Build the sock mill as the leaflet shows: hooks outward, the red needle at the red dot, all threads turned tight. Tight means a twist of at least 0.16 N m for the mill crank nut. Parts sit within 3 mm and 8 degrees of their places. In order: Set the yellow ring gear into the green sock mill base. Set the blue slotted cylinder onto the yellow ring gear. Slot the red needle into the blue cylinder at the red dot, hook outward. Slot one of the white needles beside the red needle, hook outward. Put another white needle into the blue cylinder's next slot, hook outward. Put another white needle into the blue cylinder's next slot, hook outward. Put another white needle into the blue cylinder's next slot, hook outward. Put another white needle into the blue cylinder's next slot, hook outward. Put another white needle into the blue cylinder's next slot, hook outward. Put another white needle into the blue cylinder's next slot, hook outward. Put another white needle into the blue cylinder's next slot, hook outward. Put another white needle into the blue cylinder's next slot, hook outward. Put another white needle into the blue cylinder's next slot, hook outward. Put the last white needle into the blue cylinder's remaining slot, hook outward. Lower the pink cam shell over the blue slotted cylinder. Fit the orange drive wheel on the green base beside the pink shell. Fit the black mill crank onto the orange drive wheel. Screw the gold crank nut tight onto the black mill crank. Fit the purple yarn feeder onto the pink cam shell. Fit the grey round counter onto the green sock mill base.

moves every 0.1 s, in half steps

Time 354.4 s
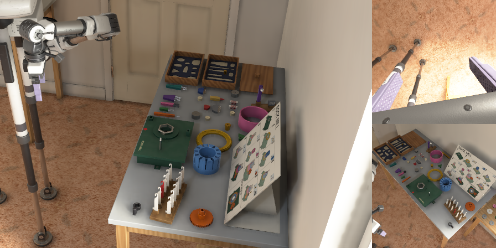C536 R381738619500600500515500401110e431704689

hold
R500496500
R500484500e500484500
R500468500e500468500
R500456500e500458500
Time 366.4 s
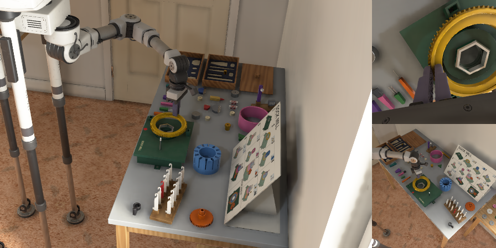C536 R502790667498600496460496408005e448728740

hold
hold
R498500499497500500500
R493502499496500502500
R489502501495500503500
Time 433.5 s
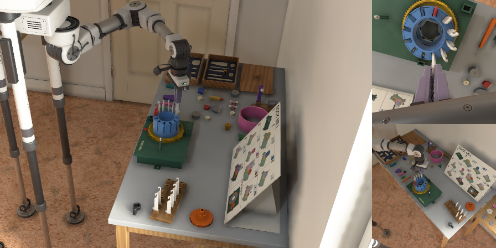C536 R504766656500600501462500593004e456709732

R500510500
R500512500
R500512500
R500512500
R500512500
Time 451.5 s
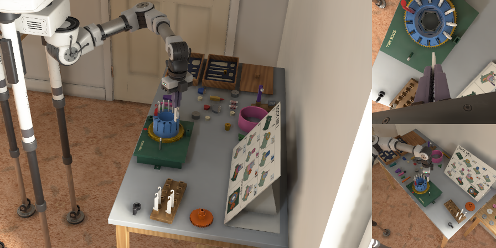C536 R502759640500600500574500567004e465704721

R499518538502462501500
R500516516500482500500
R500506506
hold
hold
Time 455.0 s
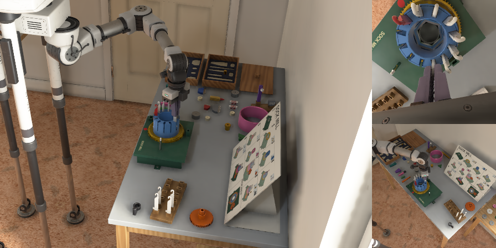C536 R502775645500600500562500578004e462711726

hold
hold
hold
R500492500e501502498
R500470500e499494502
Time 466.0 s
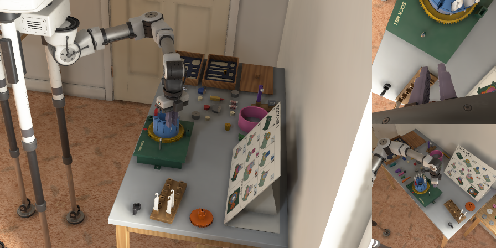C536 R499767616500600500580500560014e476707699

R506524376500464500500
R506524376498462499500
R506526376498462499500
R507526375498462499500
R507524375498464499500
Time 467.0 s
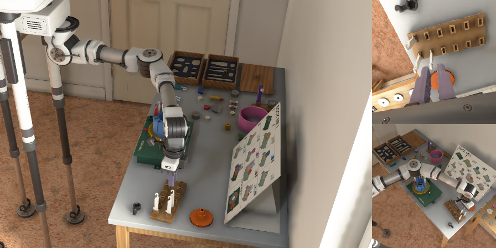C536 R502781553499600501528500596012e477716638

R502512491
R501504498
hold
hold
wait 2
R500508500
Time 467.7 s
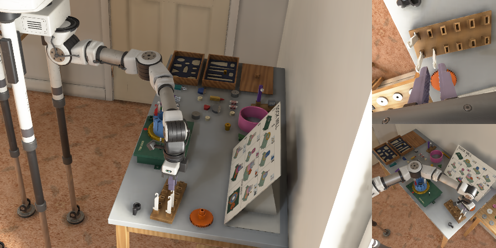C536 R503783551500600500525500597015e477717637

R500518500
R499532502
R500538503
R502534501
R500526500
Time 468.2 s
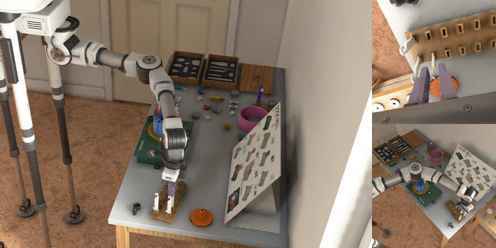C536 R503791552500600500525500597015e477721637

R500514500
hold
hold
R500500500500500500484
hold
hold
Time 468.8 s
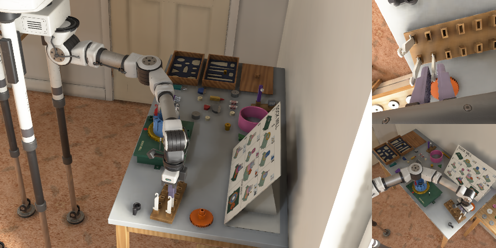C536 R503792552500600500525500597012e477721637

hold
hold
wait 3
R500480500
R499458504500498500500
R496442526500486500500
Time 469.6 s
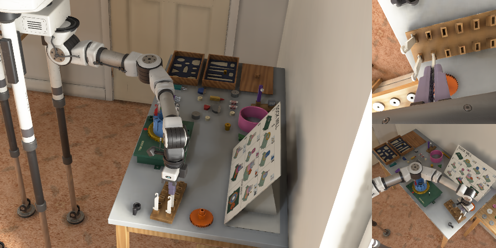C536 R503788552500600500525500597004e477719637

R493440554500470500500
R491446587500452500500e524468592
R489456612502440501500
R487462623500434503500
R484464626500432503500
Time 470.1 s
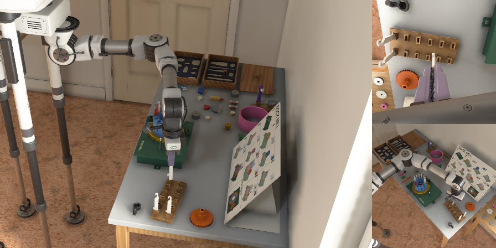C536 R500775575501600499480501598004e482710664

R484466626502432501500
R486466625502432501500
R486466625502432501500
R486464625502432501500
R486464625502432501500
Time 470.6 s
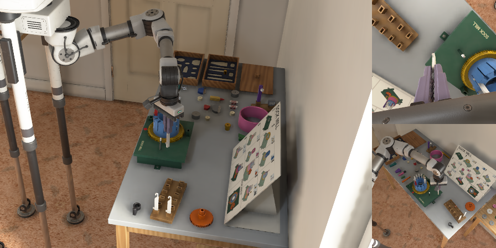C536 R496765609501600500426501567004e476699696

R484466623500434503500
R485472622500434503500e437476604
R487478613502438501500e435482594
R492500580502456501500
R495518543500476500500
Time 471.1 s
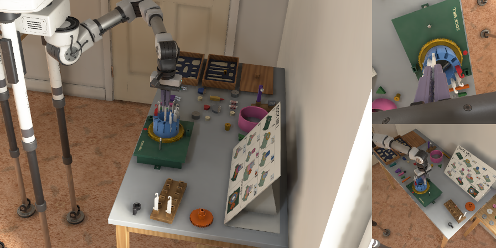C536 R492759638500600500402500518004e460693722

R498518517
R500506506500498500500
hold
hold
hold
R501504498502500501500
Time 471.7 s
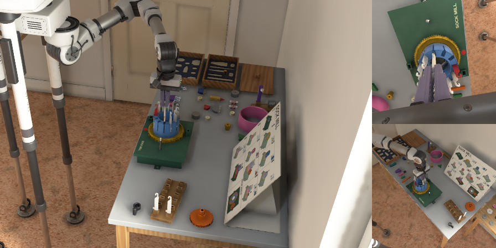C536 R492762641500600500401500514004e459694724

R501508498503500500500
R501512498
R500512500
R499512502
R500510500
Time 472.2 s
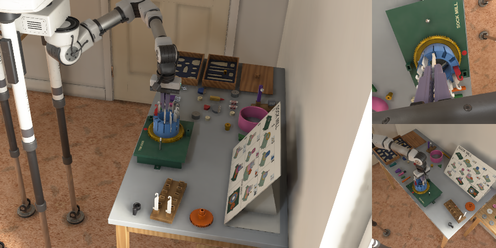C536 R492764640500600501401500514004e460695723

R500510500
R500512500
R500512500
R500512500
R500512500
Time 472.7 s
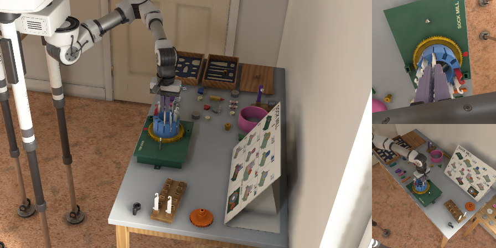C536 R492767640500600501401500514004e461696723

R500512500
R500512500
R500512500
R500512500
R500510500
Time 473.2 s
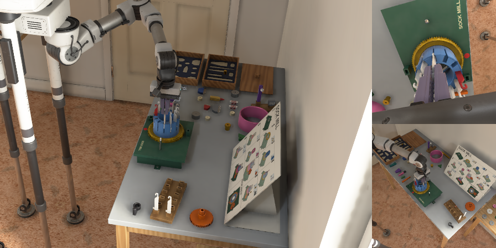C536 R492771640500600501401500514004e461697723

R500510500
R500512500
R500512500
R500512500
R500512500
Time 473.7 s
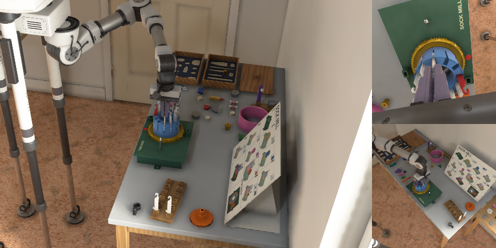C536 R492774640500600501401500514004e462699723

R500510500
R500506500
hold
hold
R500500500500500500510
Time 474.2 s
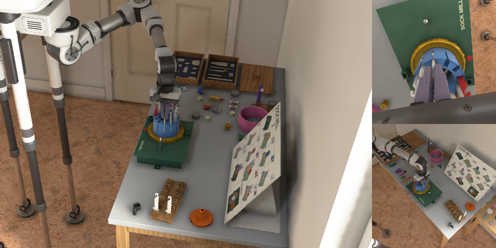C536 R492775640500600501401500514004e462699723

R500500500500500500506
hold
hold
hold
hold
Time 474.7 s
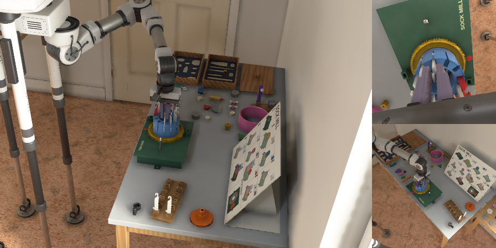C536 R492775640500600501401500514009e462699723

R500496500
R500476500
R501456496500502500500
R499448470500514500500
R497454439499532502505
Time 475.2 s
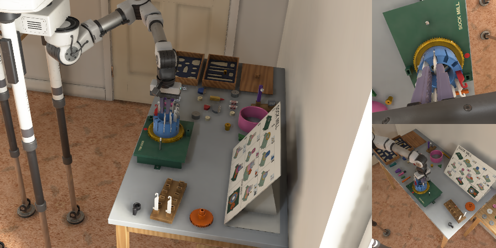C536 R492769639500600501401500516009e462696721

R498482407500548503500
R498508382502560501503
R496520370500566500500e562532390
R496524370498568499500
R494524371497568500500
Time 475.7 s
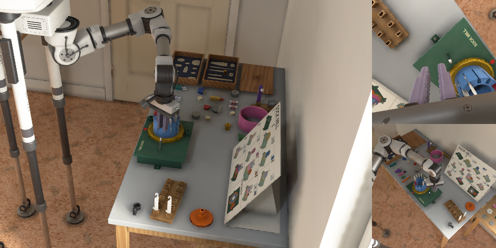C536 R491767611500600501422499562014e477701695

R496524373497566500500
R497524371498566499500
R497524371498566499500
R496526370498566499500
R497526371498566499503
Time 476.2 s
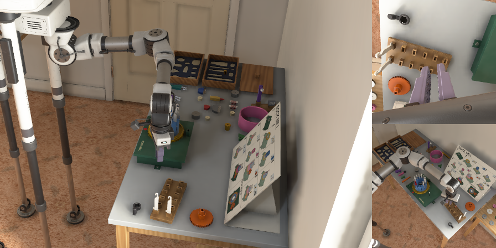C536 R490774576499600501473499596012e482708661

R499526375498564499500
R498528385497560500500
R498530419497542500500
R501530453498524499500
R503518481
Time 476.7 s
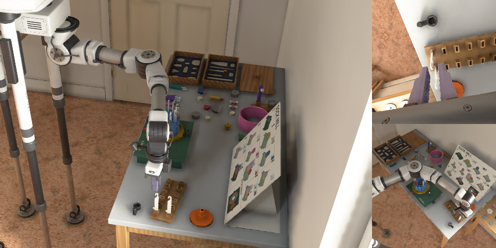C536 R489781548499600501522499597015e476716635

R502506494498502499500
hold
hold
hold
hold
R500508500
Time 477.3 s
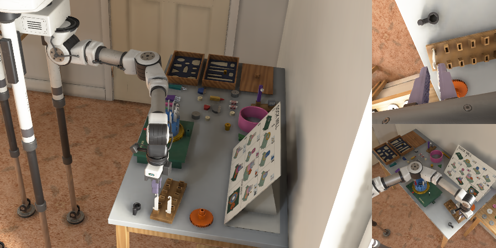C536 R490783546500600500525500597015e476716635

R500518500
R500532500
R502538501
R502534501
R500524500
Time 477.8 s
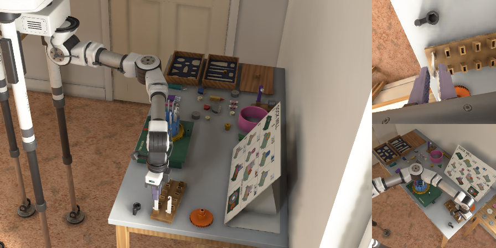C536 R490791547500600500525500597015e476720635

R498514499
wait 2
R500498500500500500484
hold
R500500500
hold
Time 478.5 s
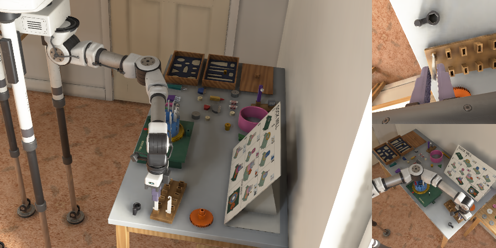C536 R490792547500600500525500597005e476721634

hold
hold
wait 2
R500480500
R500458506
R499440526500492500500
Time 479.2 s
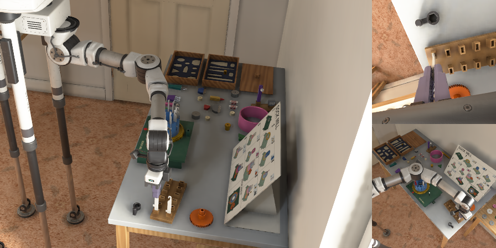C536 R490788547500600500525500597004e476718635

R498436551500482500500
R499438581500472500500
R498444607502464501500e522464606
R496448618502458501500e516466616
R495450620502458501500e508468617
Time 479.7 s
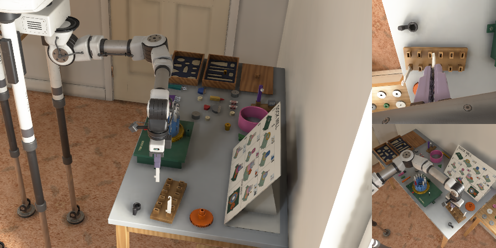C536 R489772570501600500498500600004e481708659

R497452621502458501500e498464616
R498452619502458501500
R498452619502458501500
R497450621502458501500
R497450621502458501500
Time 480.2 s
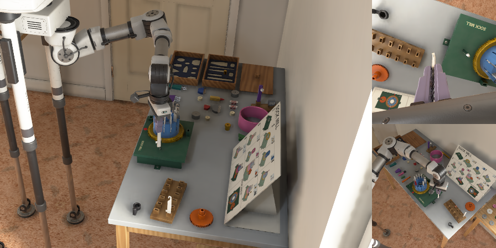C536 R488759602501600500460500592004e477698691

R498452619502458501500
R498452619502458501500
R496454618502458501500e437478604
R496472615502460501500
R498498604500464500500
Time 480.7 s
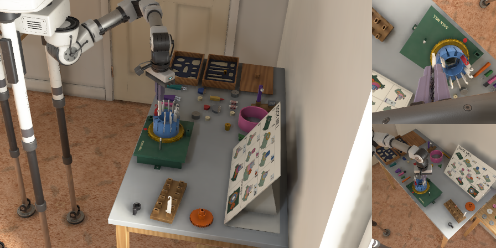C536 R487747633500600501428500570004e461691719

R498538567500476500500
R499568528
R502566507502498501500
R502548501
R500524500
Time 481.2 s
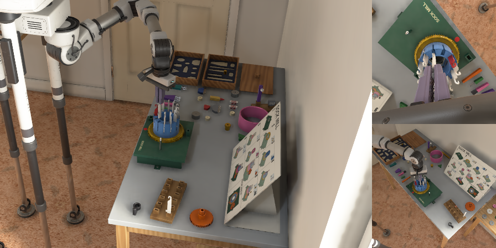C536 R487760643500600501421499561004e457696727

hold
hold
R500500500
R500504500
R500508500
R500510500
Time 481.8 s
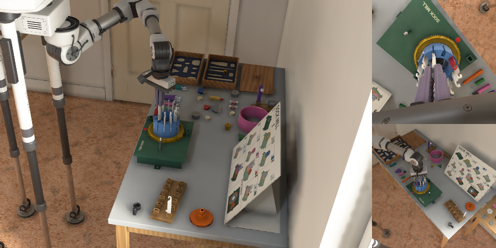C536 R486762643500600501421499561004e458697727

R500510500
R500512500
R500512500
R500512500
R500512500
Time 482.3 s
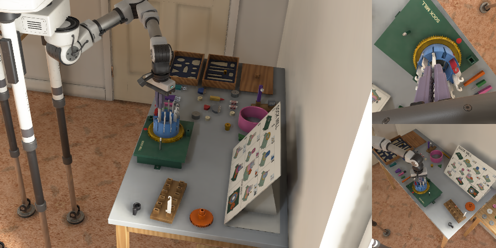C536 R486765643500600501421499561004e458698727

R500512500e504512498
R500510500
R500510500
R500512500
R500512500
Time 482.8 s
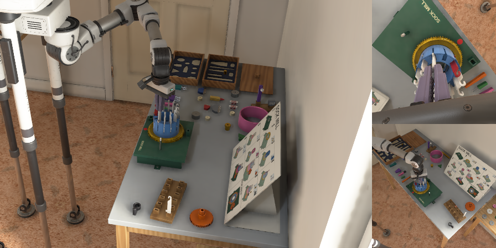C536 R486768643500600501421499561004e459700727

R500512500
R500510500
R500510500
R500512500
R500512500
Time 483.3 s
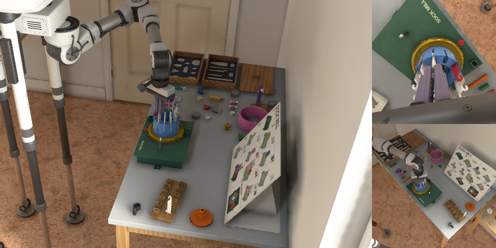C536 R486771643500600501421499561004e459701727

R500512500
R500512500
R500512500
R500510500
R500506500
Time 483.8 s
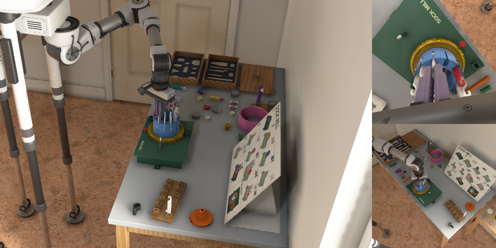C536 R486775643500600501421499561004e460703727

hold
hold
R500500500500500500510
R500500500500500500506
hold
hold
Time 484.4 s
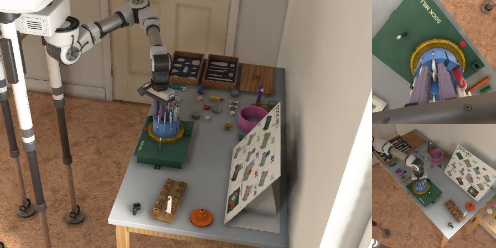C536 R486775642500600501421499561014e460703727

hold
hold
R500488500
R500466500
R503450487500504500500
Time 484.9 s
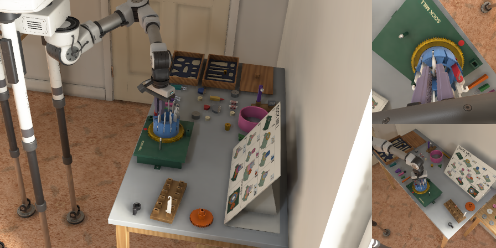C536 R487770642500600501421499562009e459701727

R506448463500512500500
R510466430500524500505
R514492401500534500500
R515510384500540500500
R516518380500540500500e562526387
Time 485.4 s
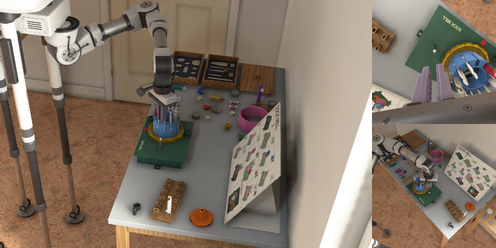C536 R490766619500600501441499581013e471699709

R516522380500540500503
R516522380498540499500
R516522380498540499500
R516522380497540500500
R516522380497542500500
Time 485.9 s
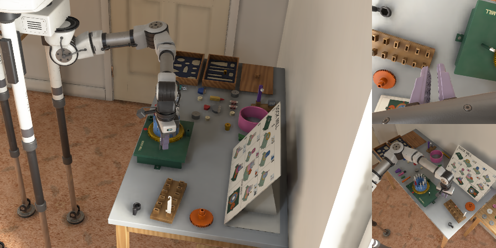C536 R494771590500600501471499596012e481706678

R518522381498542499500
R518522381498540499500
R518522381498540499503
R518522384498540499500
R517524388498538499500
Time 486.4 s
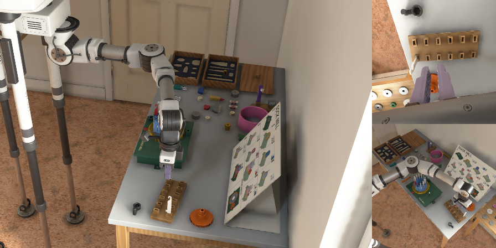C536 R499777554499600501513499599014e479713645

R514528412498530499500
R510530445498518499500
R506522474498508499500
R503510490
R503502500
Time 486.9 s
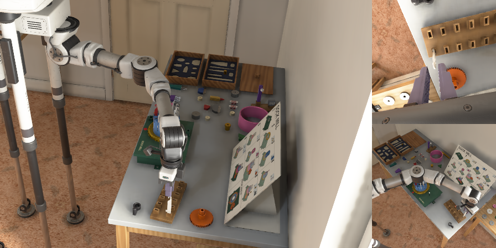C536 R501783544500600500525500597015e473718629

R502500501
hold
hold
R500508500
R500518500
R500532500
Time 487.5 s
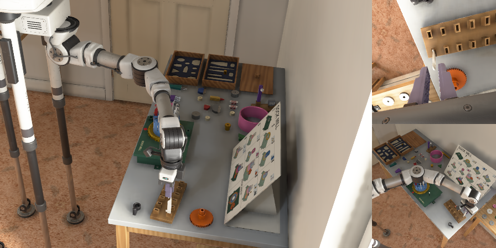C536 R501785544500600500525500597015e474719629

R500538500
R500536500
R500526500
R500514500
hold
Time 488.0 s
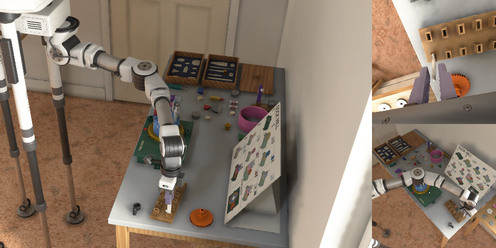C536 R501792544500600500525500597015e473723629

hold
R500500500500500500484
hold
hold
hold
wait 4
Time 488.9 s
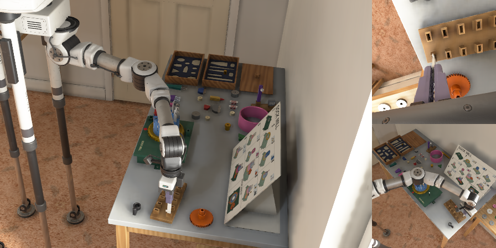C536 R501792544500600500525500597004e473723629

R500478500
R499458504
R496442523500496500500
R492438549500492500500
R488442579500486500500
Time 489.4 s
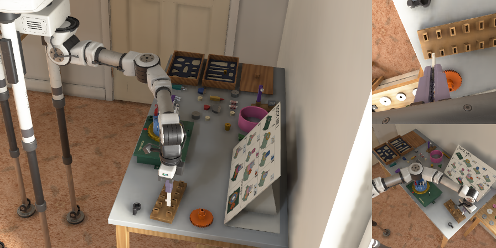C536 R500781549500600500522500598004e476716636

R484448602500482500500
R483452612502480501500
R481456615502480501500e515470618
R481458615502480501500e506472616
R481458615502480501500e497472614
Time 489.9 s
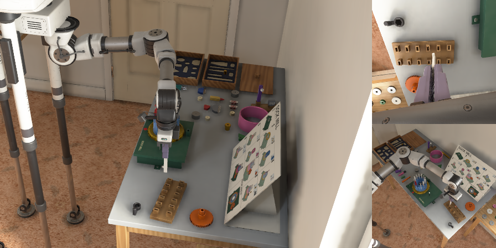C536 R495768578501600500504500600004e482706667

R481456615502478501500
R481456615500478503500
R481458618500480503500
R482458616502480501500
R481456615502480501500
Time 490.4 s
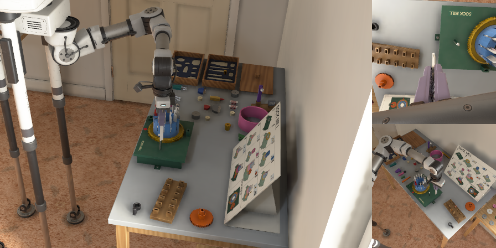C536 R490757609501600500485500599004e475698698

R481456615502480501500
R481456615502478501500e440484604
R482460613502478501500e434492599
R484482608502482501500
R486510593502484501500
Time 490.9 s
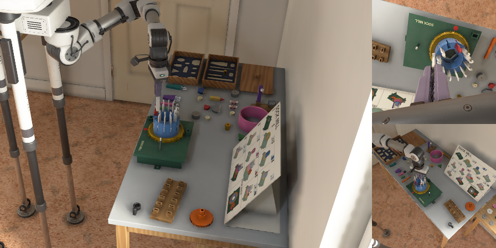C536 R485747636501600500468500595004e458695725

R492544559
R498566524500496500500
R500562506
R500546500
R500522500
